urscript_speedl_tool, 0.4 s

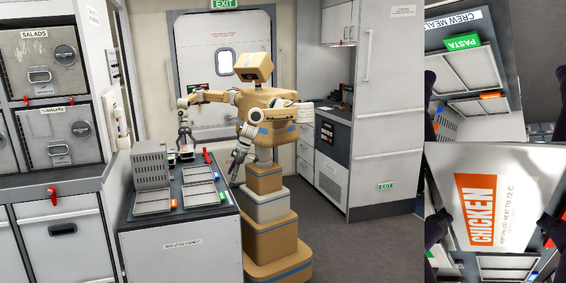R -224 625 1895, 4 95 -32, 99 0 12, 85, tips 0 -52 146, 0 49 147. L 37 561 1219, -41 91 1, -2 0 -100, 126, tips 0 75 146, 0 -74 147. Base. Camera 713, -2 30 95, 100 8 0

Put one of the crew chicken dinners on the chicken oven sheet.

speedl(in_tool([-0.071, 0.034, -0.089, 0.13, 0.00, 0.36]), a=5) # right
rq_move(114) # right
set_thumb([0.000, 0.000, 0.000]) # right
set_index([0.000, 0.000, 0.000]) # right
speedl(in_tool([0.001, 0.000, -0.001, 0.00, 0.00, 0.00]), a=5) # left
rq_move(0) # left
set_thumb([0.000, 0.000, 0.000]) # left
set_index([0.000, 0.000, 0.000]) # left
set_base([0.000, 0.000, 0.000])
